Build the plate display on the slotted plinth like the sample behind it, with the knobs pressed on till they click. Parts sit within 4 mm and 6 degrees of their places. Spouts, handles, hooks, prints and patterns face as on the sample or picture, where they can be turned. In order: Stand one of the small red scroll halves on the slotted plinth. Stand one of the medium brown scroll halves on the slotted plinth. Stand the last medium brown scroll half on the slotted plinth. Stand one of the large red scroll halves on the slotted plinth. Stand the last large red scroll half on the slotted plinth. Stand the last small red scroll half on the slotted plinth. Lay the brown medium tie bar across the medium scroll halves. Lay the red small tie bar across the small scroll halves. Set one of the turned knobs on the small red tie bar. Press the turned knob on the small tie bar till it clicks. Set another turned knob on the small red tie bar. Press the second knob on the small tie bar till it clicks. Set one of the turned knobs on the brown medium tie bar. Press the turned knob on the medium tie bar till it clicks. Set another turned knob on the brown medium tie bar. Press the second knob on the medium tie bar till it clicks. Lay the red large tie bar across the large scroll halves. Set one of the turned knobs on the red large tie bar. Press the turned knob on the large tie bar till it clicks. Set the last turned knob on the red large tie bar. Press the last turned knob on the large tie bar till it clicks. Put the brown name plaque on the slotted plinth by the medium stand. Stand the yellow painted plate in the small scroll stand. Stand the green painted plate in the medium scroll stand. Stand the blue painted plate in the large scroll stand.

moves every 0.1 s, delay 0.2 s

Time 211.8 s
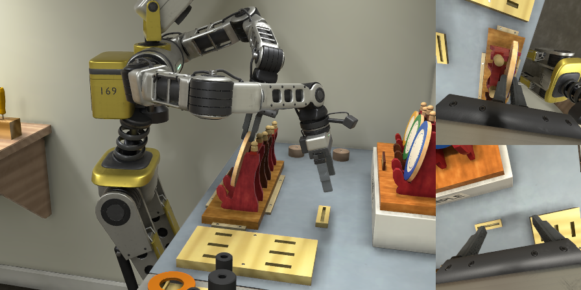C518 R566623557528596493475500403098e495561517 L517607592477597506406476525010e520539659

L498509500
L498508500
L499507500
L499507501
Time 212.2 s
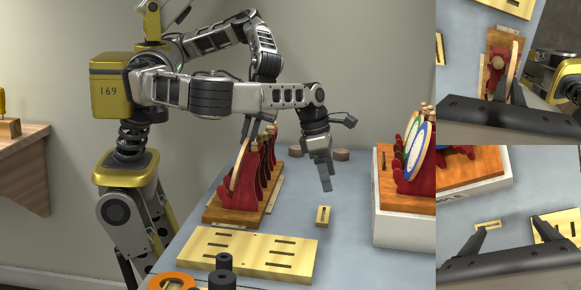C518 R566623557528596493475500403098e495561517 L517611592477597506406476525010e521541659

L498508501
L499505500
L500502500
hold
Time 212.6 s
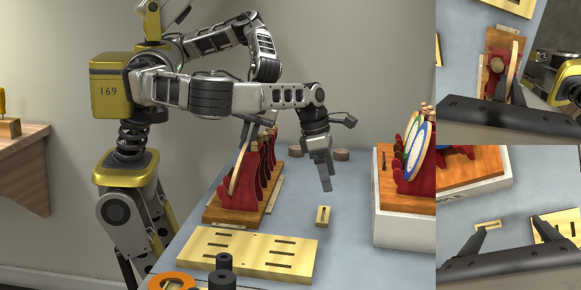C518 R566623557528596493475500403098e495561517 L516614592477597506406476525010e521542658

hold
L499500501500500499510
L497499501500500499507
hold
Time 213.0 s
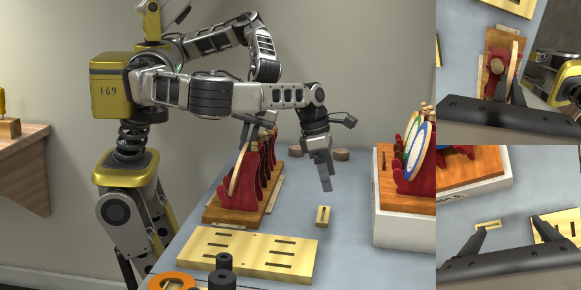C518 R566623557528596493475500403098e495561517 L516615592477597506406476525011e521542658

hold
hold
L500499500
L502493500
L503486499
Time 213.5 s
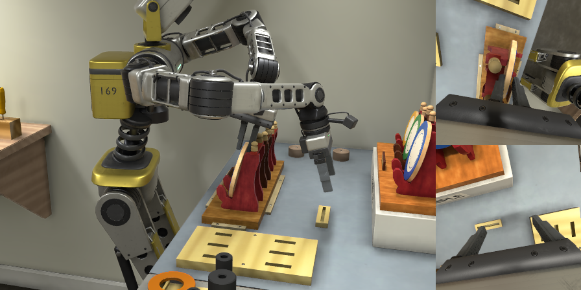C518 R566623557528596493475500403098e495561517 L515614593478597506406477525017e521542659

L504482499
L504479498499500500523
L504473499
L504467499
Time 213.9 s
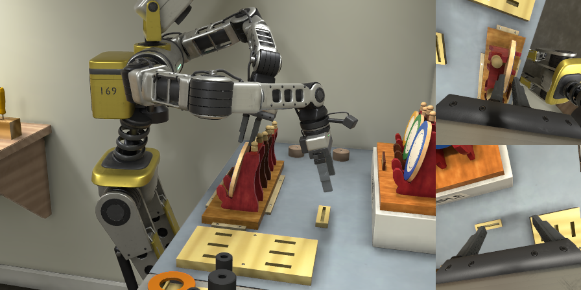C518 R566623557528596493475500403098e495561517 L517608592478597506406477525023e521540659

L505462499
L504462499
L503469499
L502477499
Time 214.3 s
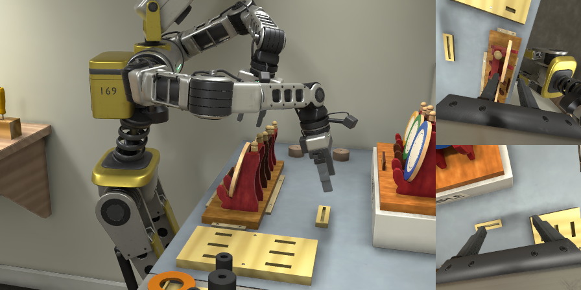C518 R566623557528596493475500403098e495561517 L518594592478597505406477525040e519534660

L501488500
hold
hold
hold
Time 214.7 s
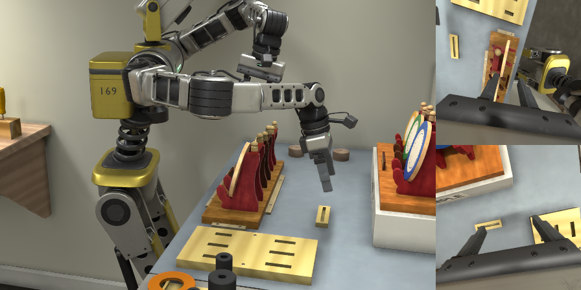C518 R566623557528596493475500403098e495561517 L519585592478597505406477525040e516531659

L497499510
L494497523
L490495536
L487494545
L485492550
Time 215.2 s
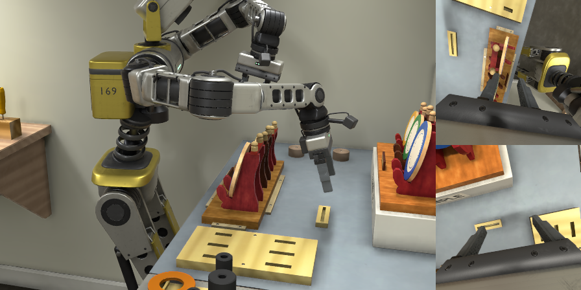C518 R566623557528596493475500403098e495561517 L518585596478597505406477525040e517529664

L485492551
L485492550e492485549
L486492550501500501500e485483547
L486494548
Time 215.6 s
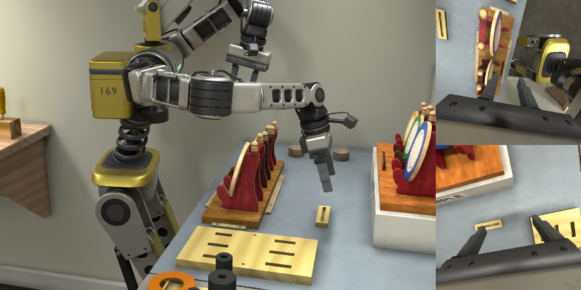C518 R566623557528596493475500403098e495561517 L512582617478597505406478525040e518523686

L487497543
L490501531
L493505518
L496507508
